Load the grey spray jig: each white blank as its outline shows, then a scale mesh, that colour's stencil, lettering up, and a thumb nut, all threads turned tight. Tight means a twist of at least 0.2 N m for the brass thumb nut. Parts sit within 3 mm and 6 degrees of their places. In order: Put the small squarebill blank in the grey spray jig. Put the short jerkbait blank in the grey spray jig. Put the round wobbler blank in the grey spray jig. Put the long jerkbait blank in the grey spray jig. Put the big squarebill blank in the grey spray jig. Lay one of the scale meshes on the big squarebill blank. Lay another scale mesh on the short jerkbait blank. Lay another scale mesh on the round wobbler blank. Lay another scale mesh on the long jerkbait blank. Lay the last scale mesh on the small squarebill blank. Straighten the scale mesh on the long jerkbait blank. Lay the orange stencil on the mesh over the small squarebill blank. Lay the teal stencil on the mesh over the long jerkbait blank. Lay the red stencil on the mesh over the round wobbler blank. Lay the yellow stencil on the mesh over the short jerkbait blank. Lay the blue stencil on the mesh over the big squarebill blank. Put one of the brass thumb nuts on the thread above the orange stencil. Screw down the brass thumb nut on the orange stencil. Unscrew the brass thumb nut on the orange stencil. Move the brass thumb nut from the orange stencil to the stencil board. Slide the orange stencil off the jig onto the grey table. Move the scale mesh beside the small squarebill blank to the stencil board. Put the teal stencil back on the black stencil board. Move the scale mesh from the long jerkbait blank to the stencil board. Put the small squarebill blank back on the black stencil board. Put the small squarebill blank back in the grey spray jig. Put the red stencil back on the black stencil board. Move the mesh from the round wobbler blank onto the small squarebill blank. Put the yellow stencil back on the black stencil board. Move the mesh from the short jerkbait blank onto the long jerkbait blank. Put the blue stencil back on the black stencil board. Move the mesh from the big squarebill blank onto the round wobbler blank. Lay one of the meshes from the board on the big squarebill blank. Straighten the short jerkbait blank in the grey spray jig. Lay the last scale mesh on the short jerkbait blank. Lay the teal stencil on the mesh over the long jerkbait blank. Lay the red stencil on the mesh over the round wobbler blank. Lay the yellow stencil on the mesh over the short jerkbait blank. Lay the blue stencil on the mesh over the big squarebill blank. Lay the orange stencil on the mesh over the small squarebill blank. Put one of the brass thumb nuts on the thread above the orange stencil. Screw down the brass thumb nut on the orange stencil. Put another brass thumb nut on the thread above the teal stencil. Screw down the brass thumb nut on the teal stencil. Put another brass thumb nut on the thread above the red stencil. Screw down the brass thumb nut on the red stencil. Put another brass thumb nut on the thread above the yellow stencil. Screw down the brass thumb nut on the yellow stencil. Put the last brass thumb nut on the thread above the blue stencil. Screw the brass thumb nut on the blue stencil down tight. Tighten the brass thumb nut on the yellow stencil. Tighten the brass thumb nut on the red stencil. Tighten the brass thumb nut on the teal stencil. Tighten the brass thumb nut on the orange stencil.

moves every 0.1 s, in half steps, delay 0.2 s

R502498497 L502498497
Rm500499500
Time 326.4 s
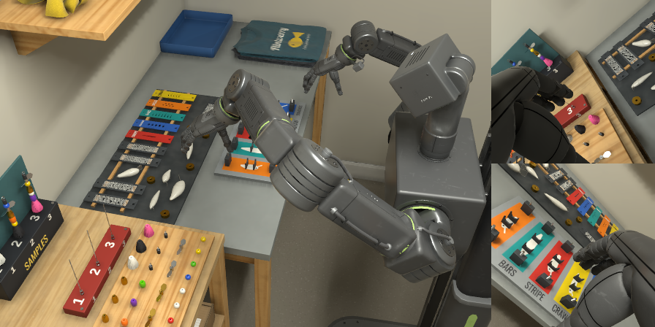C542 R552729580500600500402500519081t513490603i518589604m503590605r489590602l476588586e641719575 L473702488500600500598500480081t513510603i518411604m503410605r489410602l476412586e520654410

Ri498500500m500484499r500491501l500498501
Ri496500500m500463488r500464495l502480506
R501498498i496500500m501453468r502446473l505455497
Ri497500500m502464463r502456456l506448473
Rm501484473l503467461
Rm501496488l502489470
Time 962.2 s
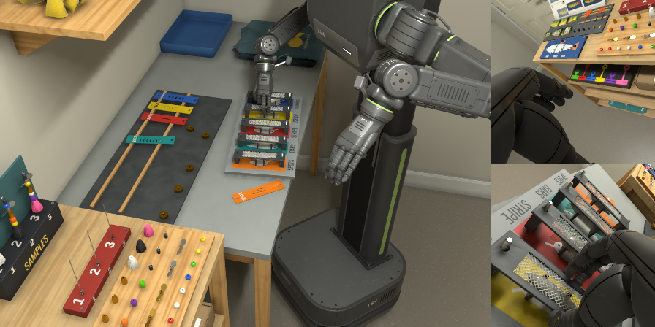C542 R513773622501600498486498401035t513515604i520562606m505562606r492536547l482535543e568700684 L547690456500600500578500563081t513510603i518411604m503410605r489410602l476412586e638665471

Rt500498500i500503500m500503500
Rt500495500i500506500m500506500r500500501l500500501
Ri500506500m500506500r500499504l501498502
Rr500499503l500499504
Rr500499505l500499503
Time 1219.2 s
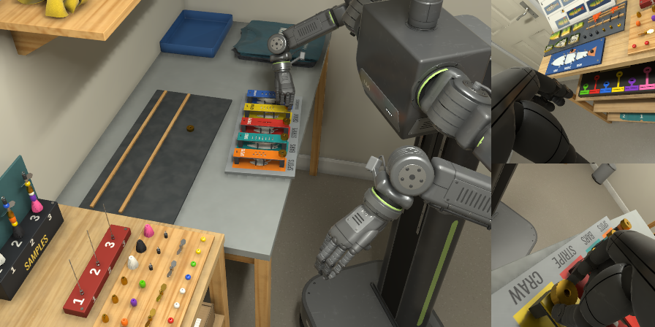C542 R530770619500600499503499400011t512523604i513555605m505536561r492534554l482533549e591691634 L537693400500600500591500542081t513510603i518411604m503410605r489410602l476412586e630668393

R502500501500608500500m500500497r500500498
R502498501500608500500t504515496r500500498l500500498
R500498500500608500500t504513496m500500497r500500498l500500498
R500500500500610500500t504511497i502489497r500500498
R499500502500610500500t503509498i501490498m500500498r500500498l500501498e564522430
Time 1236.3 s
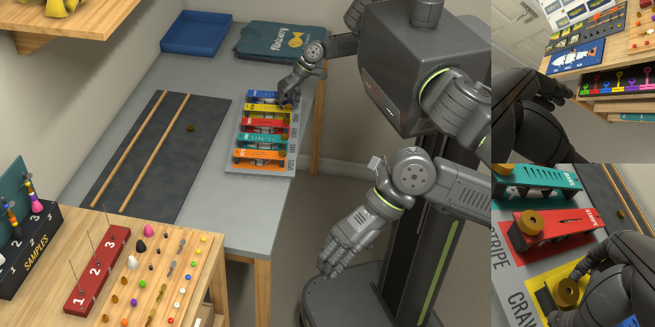C542 R531771620501600501416502445023t513515604i512563605m505537560r492534552l482534547e613704615 L538693400500600500591500542081t513510603i518411604m503410605r489410602l476412586e630668393

R497496500499366502500i500494500e384436601
R499496502499380502500t500505500i500494500e387424590
R500498503500406500500t500499500i500495500e399426570
R502498501498458499500t500502500
R503498500498510499500t500507498i501493498m500500499r500500499l500500499
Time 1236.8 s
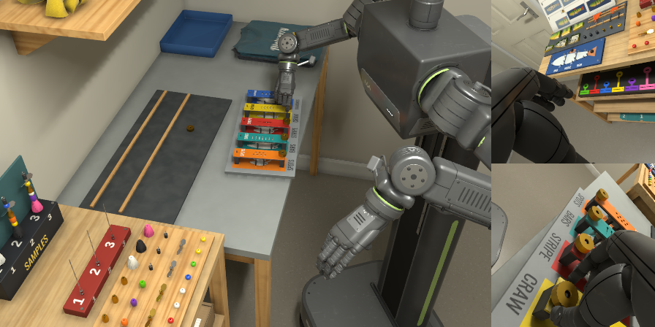C542 R530771619499600500497500400014t513521605i512558606m506537562r492534556l482533550e591693633 L538693400500600500591500542081t513510603i518411604m503410605r489410602l476412586e630668393

R501498498498556499500t501513497i502488497m500500497r500500497l500500498
R503498500500584500500t501515496i502485496l501500498e576526464
R502498501500598500500i502487496m500500497l501500498
R502498501500602500500t503515496i502487496m500500497r500500498l501500498
R499498502500602500500r500500498
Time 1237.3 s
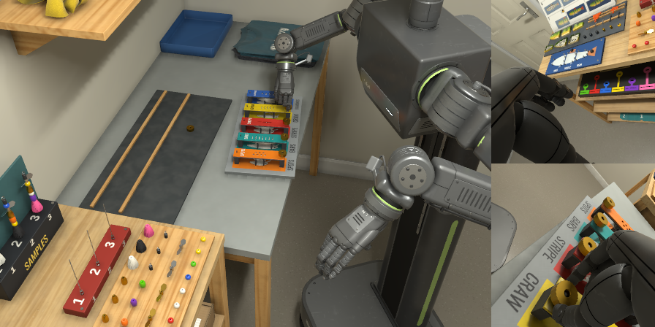C542 R530771619500600499476499403010t511523604i513554605m506537559r492534553l482533548e598694630 L538693400500600500591500543081t513510603i518411604m503410605r489410602l476412586e630668393

R500500503500602500500t504515496m500500497r500500498l500500498
R502500501500604500500r500500498l500500498
R502498501500604500500
R500498500502602501500m500500498r500500498l500501498e560524435
R500498500502602501500
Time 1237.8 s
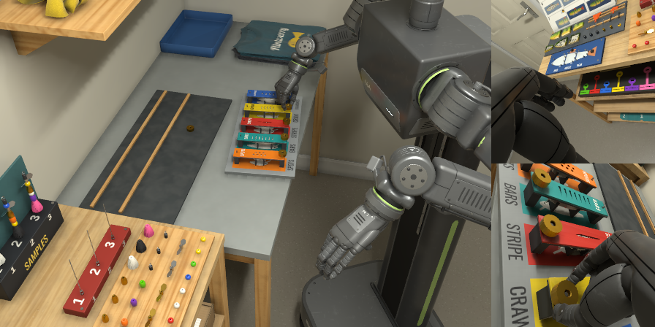C542 R530771619501600499416500446010t512523604i513555605m506537555r492534550l482533545e614695620 L538693400500600500591500543081t513510603i518411604m503410605r489410602l476412586e630668393

R499498502502602501500e544592369
R499498502502604501500t504514496m500501499r500501499l500501499
R499500502502604501500
R500500500500604500500e476602341
R500500500500592500500e468572382
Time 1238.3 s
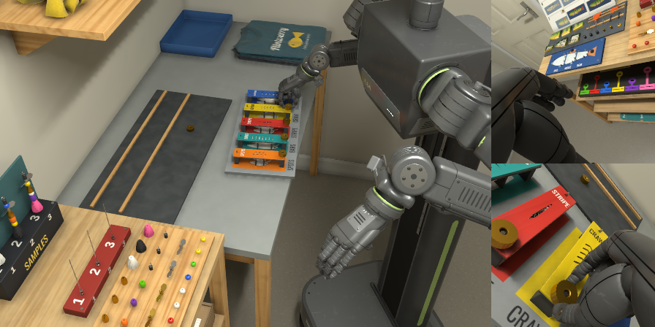C542 R530771620500600499402500517010t512523604i513555605m506538553r492534548l482534543e622713594 L538693400500600500591500543081t513510603i518411604m503410605r489410602l476412586e630668393

R499500502501576498500t504514496r499501499l500501499e470546426
R499500502501548498500
hold
Rt505513496i501488496r500501499
hold
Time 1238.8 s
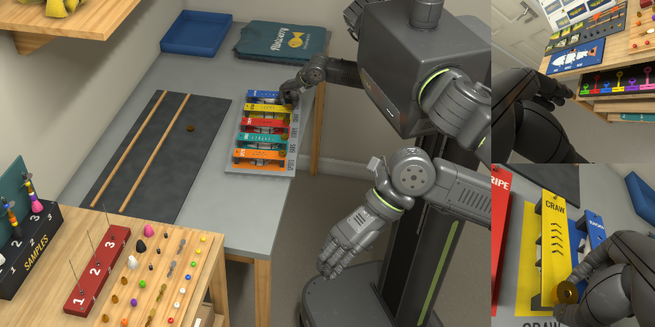C542 R530771620500600499425501567011t511523604i513555605m506538553r491535547l482535542e618723578 L538693400500600500591500543081t513510603i518411604m503410605r489410602l476412586e630668393

R499500502500502500500
Rt506515496i502488496
Rt503508498i501494498e502496507
R499498502499500502500t500501500i500501500
Rt500499500e507492518
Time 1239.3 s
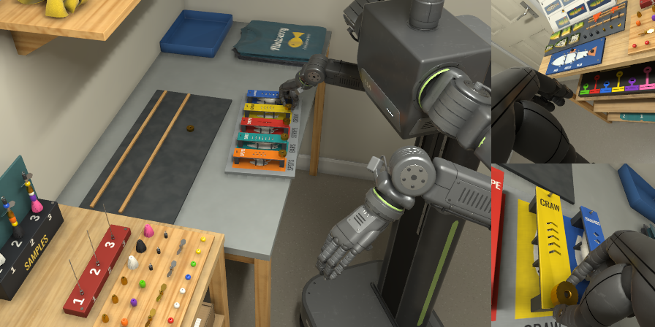C542 R530771620500600499427501568011t511522604i513554605m506538553r491536547l482535542e617723578 L538693400500600500591500543081t513510603i518411604m503410605r489410602l476412586e630668393

Rt501498500i500502500
Rt501498500i500502500
Rt501498500i500503500
Rt501493500i500507500m500499503r500499503l500498502
Rt501494500i500507500m500500505l500498504
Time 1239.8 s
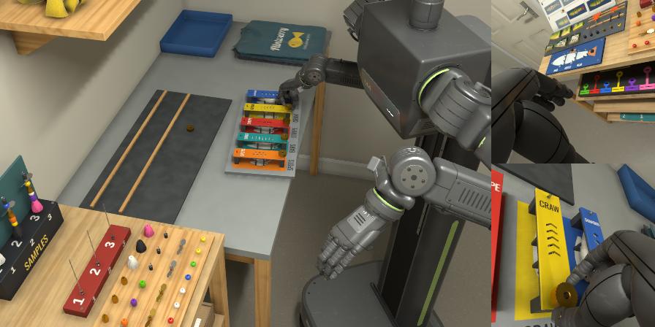C542 R530770620499600499427500568016t511519604i513557605m506538553r491536547l482535542e618722580 L538693400500600500591500543081t513510603i518411604m503410605r489410602l476412586e630668393

Rt501496500r500498506l500499503
Rm499500505r500499503l501499505
R502498501i500501500m499499504
R502486501m500499504r500500502e507488518
R497474500e510480537
